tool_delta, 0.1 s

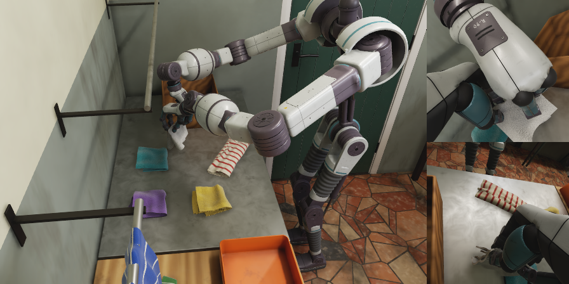R -152 969 1466, -26 95 16, 81 31 -51, 4, tips 22 38 154, 28 63 155, 6 63 155. L -198 967 1398, -18 98 11, 83 21 -51, 5, tips 17 -42 153, 31 -66 155, 5 -68 155. Base. Camera 1913, 0 60 80, 100 1 0

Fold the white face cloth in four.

R502505513501501501496t501530490i501482493m501492496 L499504513502500500495t507473490i498517493m501510495 B500500500
